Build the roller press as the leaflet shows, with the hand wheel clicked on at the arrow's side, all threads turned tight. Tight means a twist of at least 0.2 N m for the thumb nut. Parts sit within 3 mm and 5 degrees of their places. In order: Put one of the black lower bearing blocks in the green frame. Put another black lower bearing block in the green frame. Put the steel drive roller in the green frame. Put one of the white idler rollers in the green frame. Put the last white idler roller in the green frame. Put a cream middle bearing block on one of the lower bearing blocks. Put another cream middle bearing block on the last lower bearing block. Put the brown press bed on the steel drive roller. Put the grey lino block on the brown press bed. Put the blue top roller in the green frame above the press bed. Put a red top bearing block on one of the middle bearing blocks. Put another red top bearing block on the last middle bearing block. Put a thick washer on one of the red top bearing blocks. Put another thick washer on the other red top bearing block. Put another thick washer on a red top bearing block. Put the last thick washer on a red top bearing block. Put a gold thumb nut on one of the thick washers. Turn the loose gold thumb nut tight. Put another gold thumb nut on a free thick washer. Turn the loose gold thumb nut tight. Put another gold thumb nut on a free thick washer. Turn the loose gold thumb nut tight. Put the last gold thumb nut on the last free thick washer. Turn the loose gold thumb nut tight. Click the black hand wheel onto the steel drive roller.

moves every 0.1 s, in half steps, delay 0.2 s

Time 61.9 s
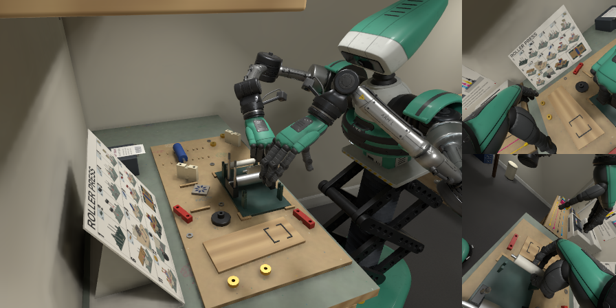C528 R524614445500600501534501406014t515530624i524559625m506559625r490542556l478541551e535569547 L533594401501600500594500535096t515512623i521394624m504394625r488393622l472396602e621589378

R500526500
hold
hold
hold
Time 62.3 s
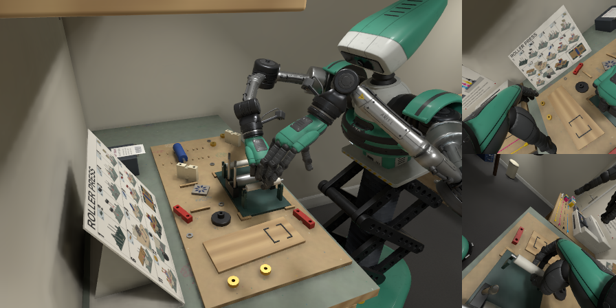C528 R524629445500600500534500406014t515530624i524559625m506559625r490542556l478541551e533575547 L533593401501600500594500535096t515512623i521394624m504394625r488393622l472396602e620589378

R499500503
R499502503499502503500t501516496i499493498r499501499l500501500
R499504503500502504500
R501506502
R503508501
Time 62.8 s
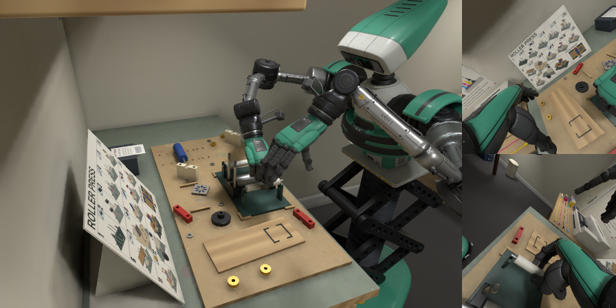C528 R524630445499600500534500406014t515530624i524559625m506559625r490543556l478541551e533575547 L533594401501600500594499535096t515512623i521394624m504394625r488393622l472396602e621589378

R500510500
R500510500
R500510500
R503510501
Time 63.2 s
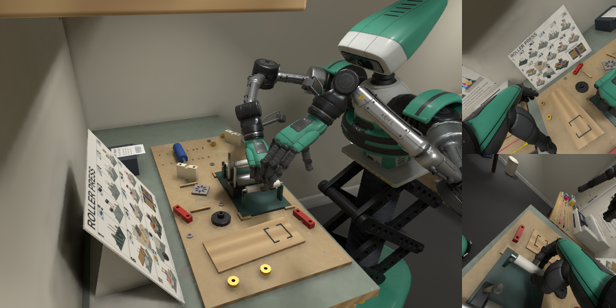C528 R524631445498600500533501406014t515530624i524559625m506559625r490543556l478542551e533575548 L533594401501600500594499535096t515512623i521394624m504394625r488393622l472396602e621589378

R501508502
R501508502
R500510500
R500510500
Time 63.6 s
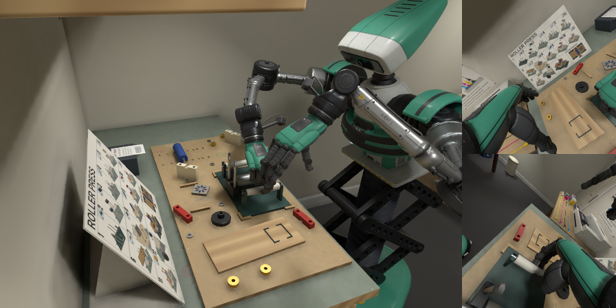C528 R524634445498600500533501406014t515530624i524559625m506559625r490543556l478542551e533576548 L533594401501600500594499535096t515512623i521394624m504394625r488393622l472396602e621589378

R500508500
R500506500
hold
R500498500
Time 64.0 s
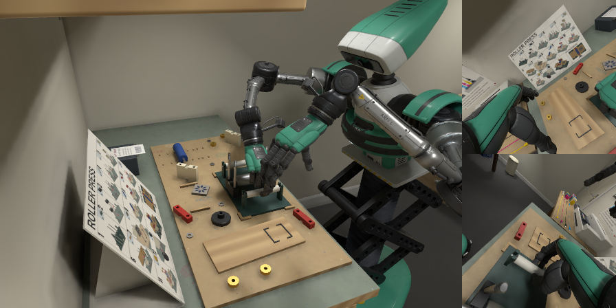C528 R524636445498600500533501406014t515530624i524559625m506560625r490543556l478542551e533577548 L533594401501600500594499535096t515512623i521394624m504394625r488393622l472396602e621589378

hold
hold
hold
hold
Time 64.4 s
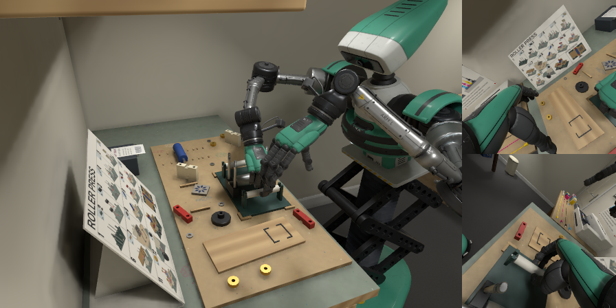C528 R524636445498600500533501406014t515530624i524559625m506560625r490543556l478542551e533577548 L533594401501600500594499535096t515512623i521394624m504394625r488393622l472396602e621589378

hold
Rt500509498i499496499m500496499
Rt500501500i500499500m500499500
Rt500499500i500501500m500501500
Rt500499500i500502500m500502500
Rt500498500i500502500
Rt500498500i500503500m500503500
Rt500495500i500507500m500506500r500499502l500499501
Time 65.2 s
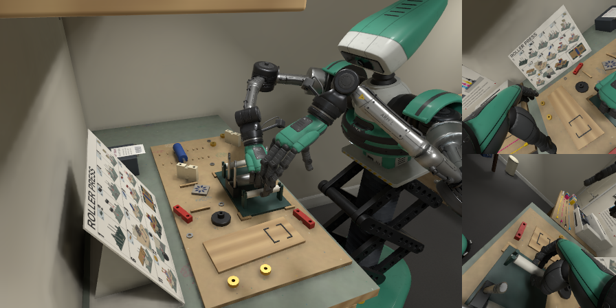C528 R524636445498600500533501406018t515528624i524561626m506561625r490543556l478542551e533577548 L533593401501600500594500535096t515512623i521394624m504394625r488393622l472396602e621589378

Rt500497500r500500504l501498505
Rt500499500m500504500r500499504l500499504
Rr500498507l501498504
Rl501499504
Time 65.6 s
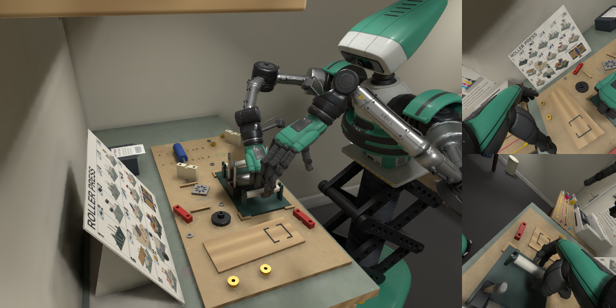C528 R524636445498600500533501406027t515524624i524567626m506566625r490542558l478541552e533577548 L533594401501600500594500535096t515512623i521394624m504394625r488393622l472396602e621589378

Rr500500503
R503492501r500500502
R503474501l500500502
R498456510499504498500t500496500i500504500m500505500
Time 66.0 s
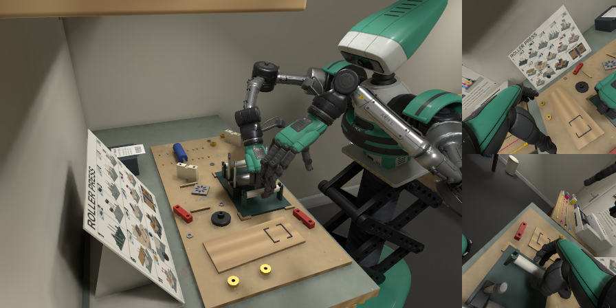C528 R524636445498600500533501406028t515525624i524569626m506568625r490541564l479539558e533577548 L533594401501600500594500535096t515512623i521394624m504394625r488393622l472396602e621589378

R493442529500508496500t500495500i500505500r500499501
R487448562499516492500e506478565
R480474600498526486500e512492606
R474498624496534480500e522506628
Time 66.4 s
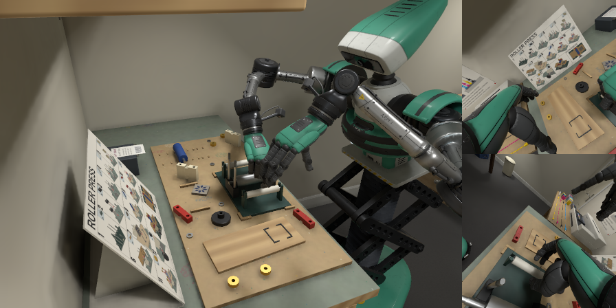C528 R523628448499600500531500405034t515522624i524572626m506571625r490540566l478539560e533575551 L533594401501600500594499535096t515512623i521394624m504394625r488393622l472396602e621589378

R472508634495536478500e534512631
R472508634496536480500
R475508635498536479500
R475510635498536479500
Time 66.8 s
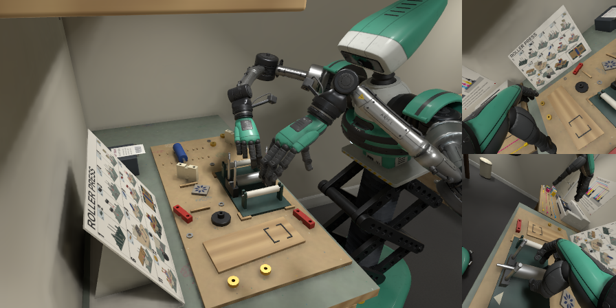C528 R518625474512599495506494400038t515520624i524573626m506573625r490540566l478539560e537574575 L532593402501600500594499535096t515512623i521394624m504394625r488393622l472396602e621589378

R473510635498536479500
R473510635498536479500
R473510635497536477500
R473510635498536479500
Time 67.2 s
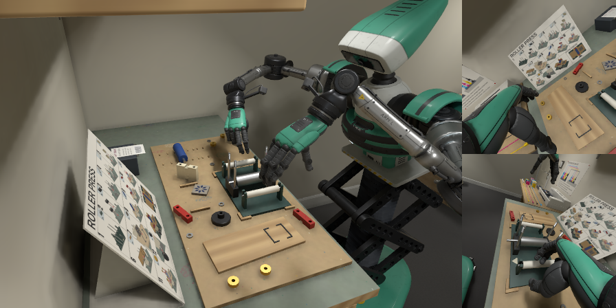C528 R513627501523596488479493403038t515520624i524574626m506573625r490540566l478539560e550580598 L533594401501600500594499535096t515512623i521394624m504394625r488393622l472396602e621589378

R473510635498536479500
R473510635498536479500
R473508635498536479500
R478508622498532481500
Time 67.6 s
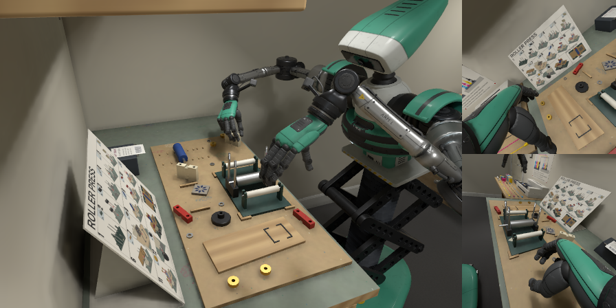C528 R508629525532592479456495410038t515520624i524574626m506573625r490540566l478539560e565585612 L533593401501600500594500535096t515512623i521394624m504394625r488393622l472396602e621589378

R483506594498524486500
R490504559499514492500
R494502527500506496500
hold
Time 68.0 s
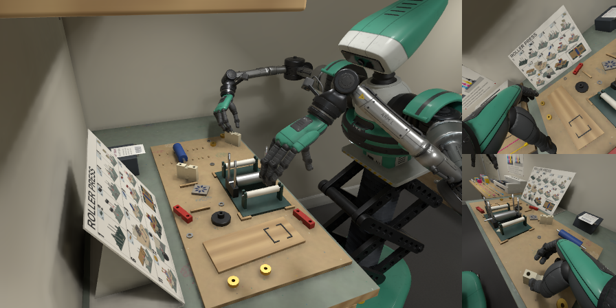C528 R504630550538587469437500423038t515520624i524574626m506573625r490540566l478539560e576586618 L533593402501600500594500535096t515512623i521394624m504394625r488393622l472396602e621589378

hold
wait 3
R501500497
hold
hold
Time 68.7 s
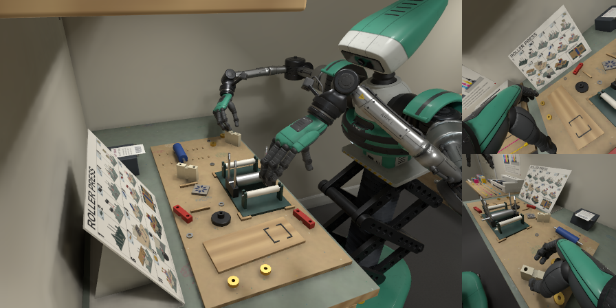C528 R503630553538587468435501424038t515520624i524574626m506573625r490540566l478539560e576586618 L533593402501600500594500535096t515512623i521394624m504394625r488393622l472396602e621589378

hold
R499516498
R499534498
R499542498
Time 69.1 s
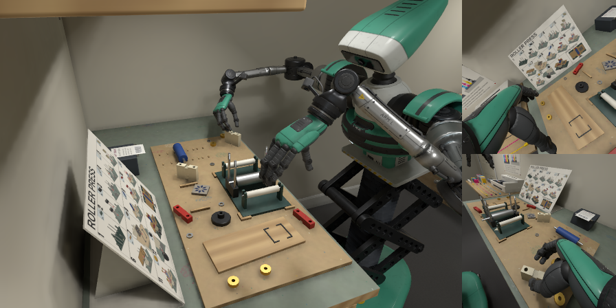C528 R503631553538587468435501424038t515520624i524574626m506573625r490540566l478539560e576586618 L533593401501600500594500535096t515512623i521394624m504394625r488393622l472396602e621589378

R500538500t500504500i500496500m500497500
R500524500t500506500i500494500m500495500
R500512500t500506500i500494500m500495500
Rt500505500i500493500m500495500
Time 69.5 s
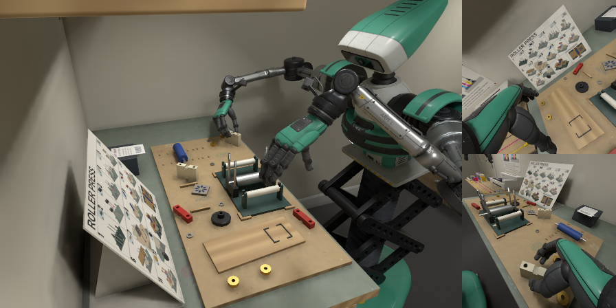C528 R503638552539587468435501424037t515521624i524573626m506572625r490540566l478539560e575587618 L533594401501600500594499535096t515512623i521394624m504394625r488393622l472396602e621589378

Rt500504500i500494500m500495500
R501500502t500504500i500493500m500495500
Rt500504500i500493500m500495500
Rt500504500i500494500m500495500
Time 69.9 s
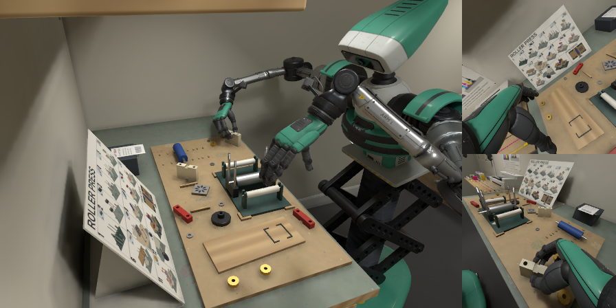C528 R503640552538587468435501424024t515527624i524566626m506567625r490540566l478539560e575587618 L533593401501600500594500535096t515512623i521394624m504394625r488393622l472396602e621589378

Rt500502500i500498499m500495500
Ri499496499m500499500
Rt501512497i498493498m500496498r500501499l501500499
Rt502521492i498488496m500492495r500500497l501500497
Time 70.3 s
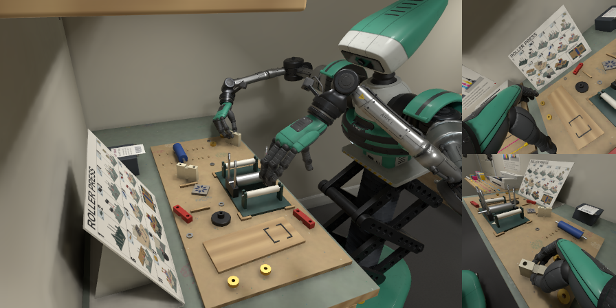C528 R503640552538587468435501424016t515529625i524559626m506560626r490540566l478539560e575587618 L533593401501600500594500535096t515512623i521394624m504394625r488393622l472396602e621589378

Rt503527489i497486494m500489494
R500496500t503526490r500500497
R502486499i497485495m499488495r500500497l501500497
R503472492
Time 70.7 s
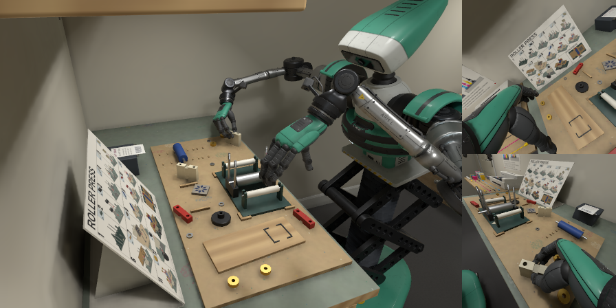C528 R503640552538587468435501424013t514532624i524558626m507560625r490540564l479539557e575587618 L533594401501600500594499535096t515512623i521394624m504394625r488393622l472396602e621589378

R512454467500506500500r500500497
R523440436500512500500r500501497l500500498
R531434411500516500500
R538436399500518500500
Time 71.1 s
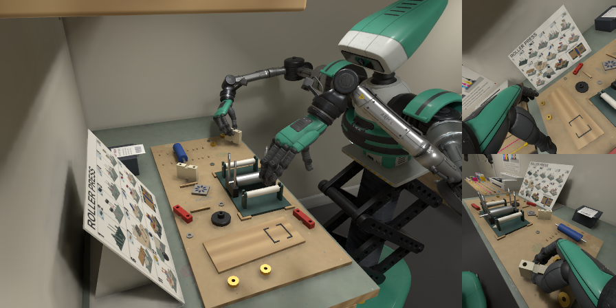C528 R504635550538587468434501425012t514531624i524558626m506560625r490540561l479539555e576586618 L533593402501600500594499535096t515512623i521394624m504394625r488393622l472396602e621589378

R538438395500520500500t504526490r500501498l500501498
R538440395500522500500
R539440392498520501500
R539440392498520501500t505526490r500501499l500501499
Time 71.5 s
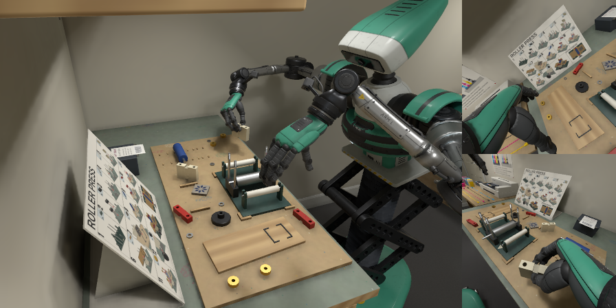C528 R510623533534587464426501433012t514531624i524558626m506559625r490541558l479539553e576585618 L533593401501600500594499535096t515512623i521394624m504394625r488393622l472396602e621589378

R540438394499520498500
R540438394499520498500e433472459
R539440392499522498500i497485494r499501499l500501500e427460446
R539440392498522501500
